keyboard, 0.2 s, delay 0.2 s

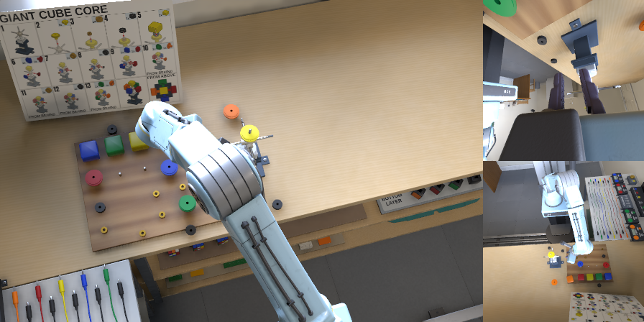R -12 1190 516, 50 86 -1, -1 2 100, 23. Base. Camera 1336, 6 92 40, 100 -6 0

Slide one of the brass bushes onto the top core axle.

> a19 f32 s10 j2
